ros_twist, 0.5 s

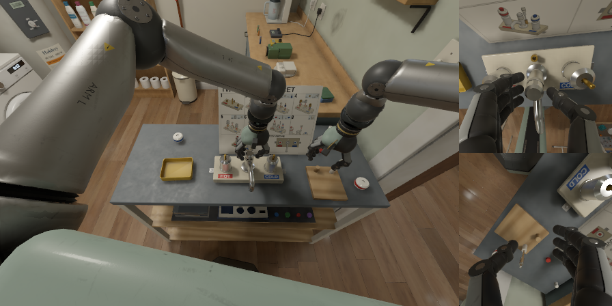R 543 -245 159, -1 0 -100, 56 83 0, 59, tips 0 -39 145, 23 37 146, 0 38 147, -23 37 147. L 544 12 128, 1 5 -100, 1 -100 -5, 38, tips 0 28 145, 23 -27 147, 0 -28 147, -23 -27 147. Base. Head 11 53. Camera 129 12 679, 59 12 -80, 19 -98 0

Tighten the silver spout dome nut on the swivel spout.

right_twist: {linear: {x: 0.000, y: 0.000, z: 0.000}, angular: {x: 0.00, y: 0.00, z: 0.00}}
right_gripper: {position: 0.059}
right_thumb: {thumb_x: 0.000, thumb_y: 0.000, thumb_z: 0.000}
right_index: {index_x: 0.000, index_y: 0.000, index_z: 0.000}
right_middle: {middle_x: 0.000, middle_y: 0.000, middle_z: 0.000}
right_ring: {ring_x: 0.000, ring_y: 0.000, ring_z: 0.000}
left_twist: {linear: {x: 0.003, y: 0.003, z: 0.000}, angular: {x: -0.02, y: 0.01, z: 2.08}}
left_gripper: {position: 0.038}
left_thumb: {thumb_x: 0.000, thumb_y: 0.000, thumb_z: 0.000}
left_index: {index_x: 0.000, index_y: 0.000, index_z: 0.000}
left_middle: {middle_x: 0.000, middle_y: 0.000, middle_z: 0.000}
left_ring: {ring_x: 0.000, ring_y: 0.000, ring_z: 0.000}
cmd_vel: {linear: {x: 0.000, y: 0.000}, angular: {z: 0.000}}
head: {pan: 0.00, tilt: 0.00}
